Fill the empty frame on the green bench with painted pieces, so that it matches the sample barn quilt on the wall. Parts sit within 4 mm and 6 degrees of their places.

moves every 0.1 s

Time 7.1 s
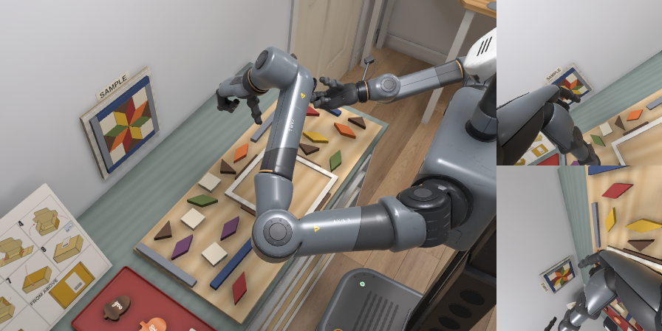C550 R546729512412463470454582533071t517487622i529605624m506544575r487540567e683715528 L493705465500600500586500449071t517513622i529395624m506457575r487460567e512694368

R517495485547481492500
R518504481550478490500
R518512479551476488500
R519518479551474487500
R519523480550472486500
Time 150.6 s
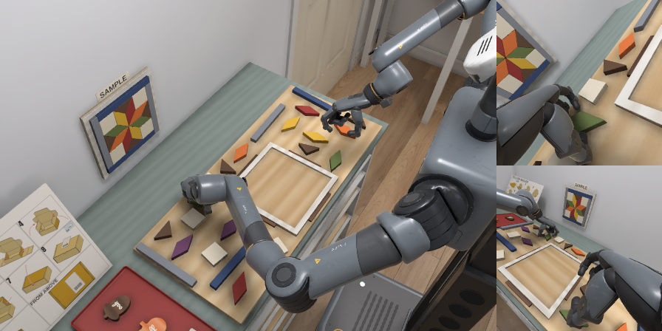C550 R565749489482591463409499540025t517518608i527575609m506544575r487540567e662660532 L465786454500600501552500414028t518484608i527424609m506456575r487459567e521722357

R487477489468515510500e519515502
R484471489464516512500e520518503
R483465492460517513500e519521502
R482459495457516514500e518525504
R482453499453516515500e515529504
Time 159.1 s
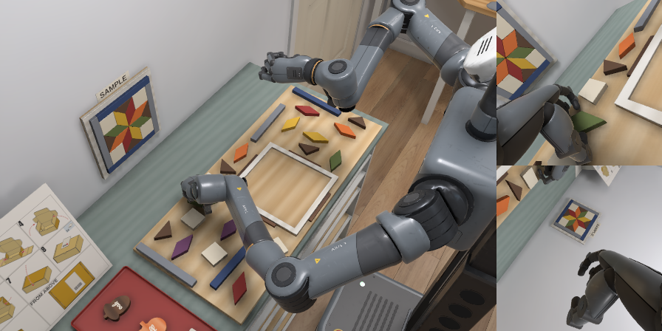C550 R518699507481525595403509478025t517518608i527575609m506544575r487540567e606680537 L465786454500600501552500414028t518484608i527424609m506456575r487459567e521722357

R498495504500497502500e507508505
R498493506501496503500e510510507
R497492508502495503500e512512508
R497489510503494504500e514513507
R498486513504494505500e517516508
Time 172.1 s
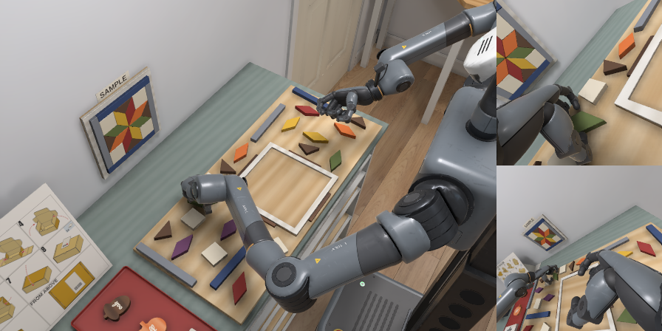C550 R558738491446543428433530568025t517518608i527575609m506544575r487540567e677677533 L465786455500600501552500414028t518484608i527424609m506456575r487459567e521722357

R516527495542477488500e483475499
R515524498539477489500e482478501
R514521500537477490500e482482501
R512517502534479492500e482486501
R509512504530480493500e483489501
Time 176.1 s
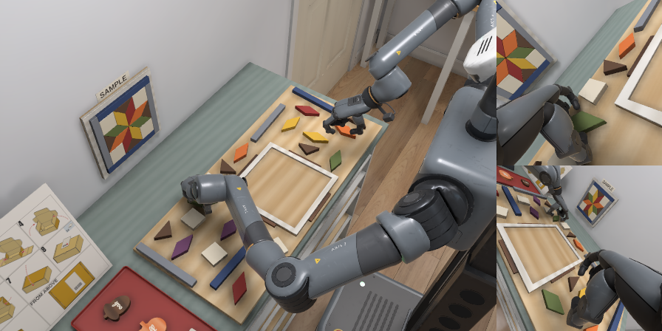C550 R569755495498600501402498519025t517518608i527575609m506544575r487540567e655657531 L465786454500600501552500414028t518484608i527424609m506456575r487459567e521722357

hold
R500500500499500500500
R499499499497501500500
R499498498494504501500
R499497497491506502500e506501499
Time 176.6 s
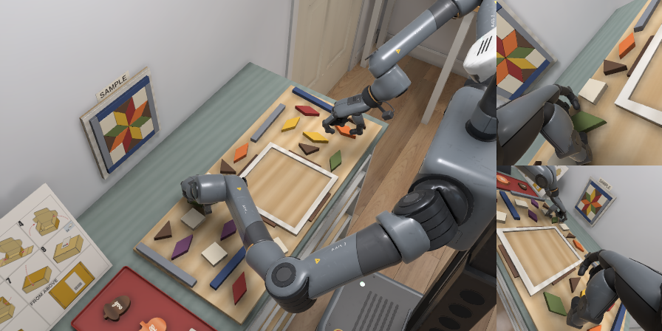C550 R568754495497600495403499522025t517518608i527575609m506544575r487540567e656658532 L465786454500600501552500414028t518484608i527424609m506456575r487459567e521722357

R498496495488508503500
R497494494484510504500e511503500
R495492493480512505500e513504500
R493489492477514506500e515507501
R491485491474515507500e517510501
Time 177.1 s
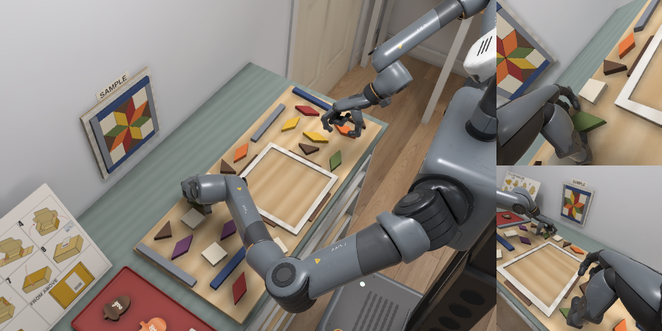C550 R565749490483591463410501543025t517518608i527575609m506544575r487540567e662660532 L465786454500600501552500414028t518484608i527424609m506456575r487459567e521722357

R489480491470517508500e518512501
R486476491466518509500e517514502
R484471492463518510500e516517503
R483466494460518512500e516521504
R482461498456518512500e515524504
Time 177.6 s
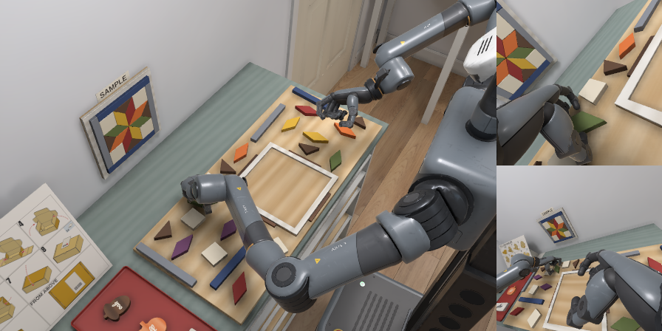C550 R556732484451545425425522563025t517518608i527575609m506544575r487540567e671668533 L465786454500600501552500414028t518484608i527424609m506456575r487459567e521722357

R483458502453517513500e512527506
R483455507451516514500e508529506
R485455511448514514500e505531508
R488458516446513513500e500533507
R490463521446511513500e497532508
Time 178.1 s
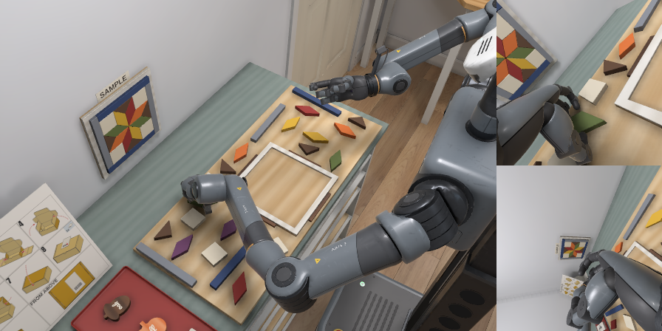C550 R547706491430459441430558542025t517518608i527575609m506544575r487540567e674683536 L465786455500600501552500414028t518484608i527424609m506456575r487459567e521722357

R492470524446510513500e491534508
R493478525445508513500e485533509
R494488525446506512500e481532508
R494497522448505510500e479528508
R495507518451504509500e474524507
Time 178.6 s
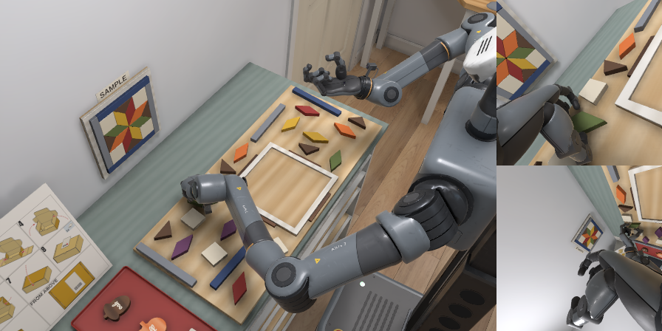C550 R544698506442420515419557490025t517518608i527575609m506544575r487540567e666699540 L465786455500600501552500414028t518484608i527424609m506456575r487459567e521722357

R495515513454503508500e471520507
R494521507457503506500e467517506
R495526502460503505500e466514505
R496529498464503504500e465511503
R498531494468503502500e466507502
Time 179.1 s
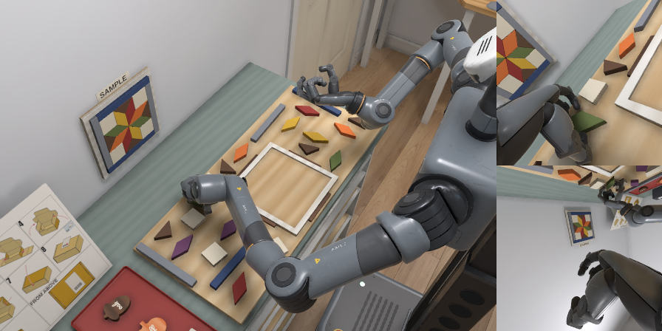C550 R542712510453446570412528462025t517518608i527575609m506544575r487540567e649708543 L465786454500600501552500414028t518484608i527424609m506456575r487459567e521722357

R500531492472503501500e466502501
R502529491476504501500e466500500
R503527491481504500500e469499499
R504524491484504500500e472497499
R506521493487504500500e474496497
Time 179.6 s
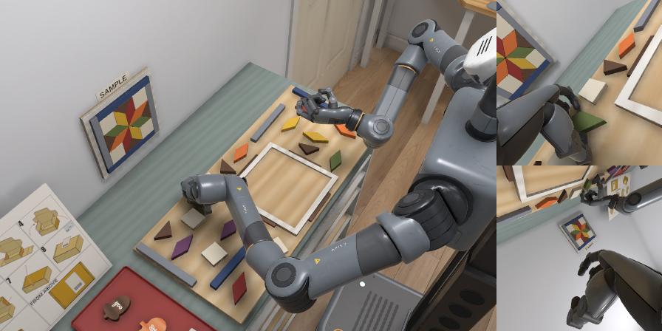C550 R543726506458473587409512460025t517518608i527575609m506544575r487540567e632708543 L465786454500600501552500414028t518484608i527424609m506456575r487459567e521722357

R507518494490504500500e477495497
R507515495492504500500e479495497
R506512497494503500500e483493498
R505510498496503500500e487495499
R504507499497502500500e490496498
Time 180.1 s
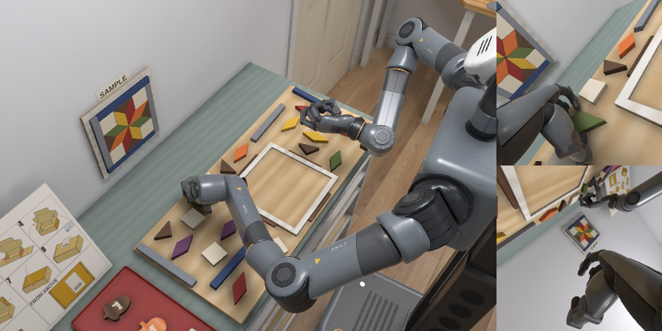C550 R547735504464485592407506464025t517518608i527575609m506544575r487540567e622705542 L465786454500600501552500414028t518484608i527424609m506456575r487459567e521722357

R503504499498502500500e492497499
R502502499e496499500
Re499501500
hold
hold
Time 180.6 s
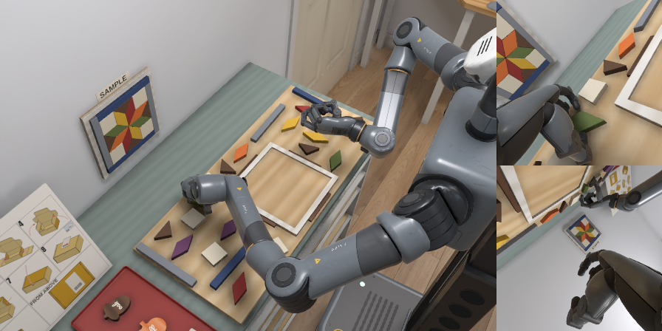C550 R548736504465486593406506465025t517518608i527575609m506544575r487540567e620704541 L465786454500600501552500414028t518484608i527424609m506456575r487459567e521722357

hold
R498501497498499499500e496497499
R493503492495499498500e487494497
R489506486493498497500e478491494
R486508481492497496500e471488490
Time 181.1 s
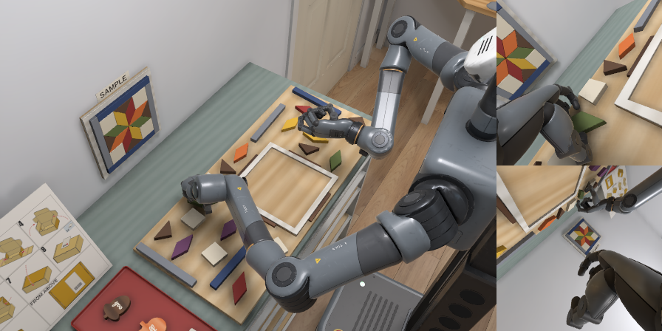C550 R545737501463493593407506463025t517518608i527575609m506544575r487540567e614702540 L465786455500600501552500414028t518484608i527424609m506456575r487459567e521722357

R485510476491497495500e464483486
R486512473490498493500e458476480
R489513473491499492500e456470475
R493513475494500491500e458465470
R497511480498502491500e460461464
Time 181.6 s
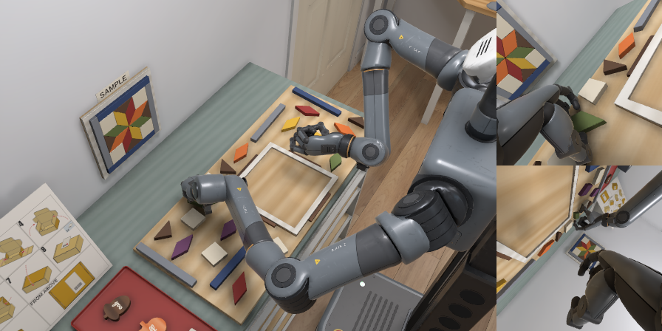C550 R538745486461512591409513460025t517518608i527575609m506544575r487540567e593689528 L465786454500600501552500414028t518484608i527424609m506456575r487459567e521723357

R500509488501504493500e464459459
R503505497504507495500e469457454
R505501506507509497500e476458452
R506495513510510500500e482461450
R507490517511510502500e488466453
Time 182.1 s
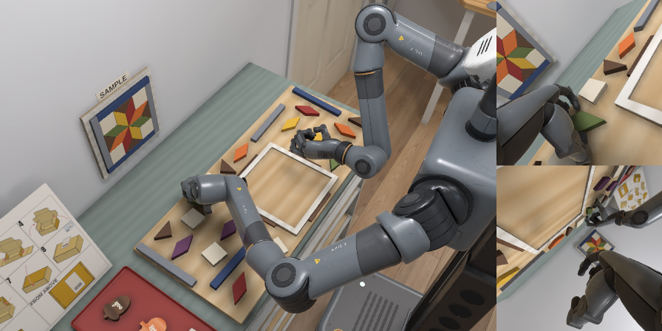C550 R540745488475501597405521475025t517518608i527575609m506544575r487540567e577667504 L465786454500600501552500414028t518484608i527424609m506456575r487459567e521722357

R506486518511510504500e493472458
R505484517510509505500e497478464
R504485515508507505500e500483472
R503489510505504504500e500489481
R501494505503502502500e500495491
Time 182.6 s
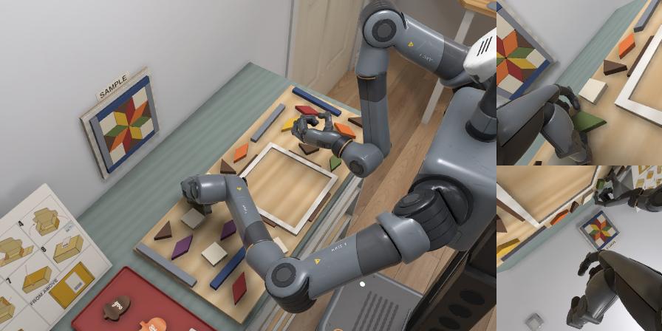C550 R543737496487485598402515489025t517518608i527575609m506544575r487540567e575656486 L465786454500600501552501414028t518484608i527424609m506456575r487459567e521722357

Re500499497
hold
hold
hold
R500502498499500499500
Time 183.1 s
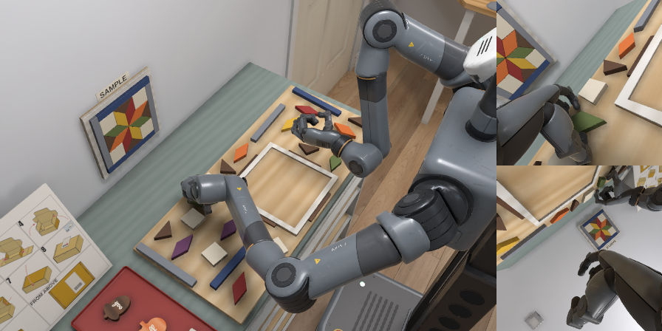C550 R543737496487485598402515490025t517518608i527575609m506544575r487540567e575656485 L465786454500600501552500414028t518484608i527424609m506456575r487459567e521722357

R499505492495500498500e500504509
R496509483491498497500e500509520
R491510475487497495500e502515531
R487507470483496495500e505520540
R482500470480495497500e510525547
